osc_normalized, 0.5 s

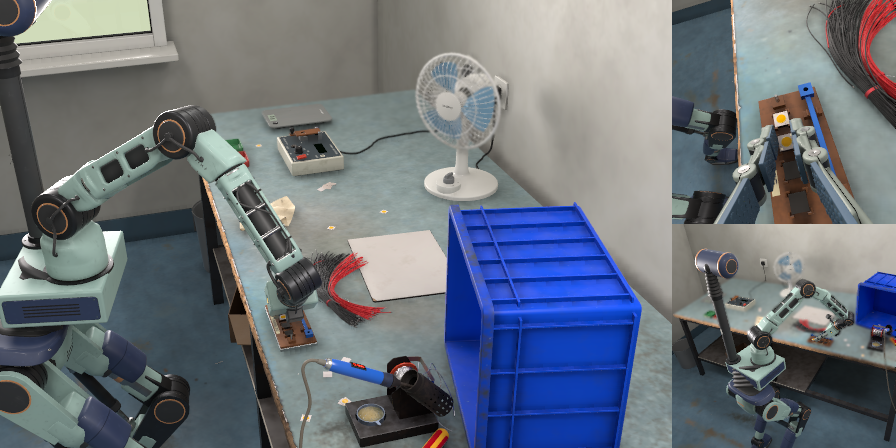R 469 -74 802, -14 71 -69, 98 21 1, 17. Base. Camera 529 -1643 1831, 3 88 -47, 100 -5 -3

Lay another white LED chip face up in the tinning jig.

[-0.002, -0.001, -0.002, -0.011, 0.004, 0.001, 0.65, 0.000, 0.000, 0.000]
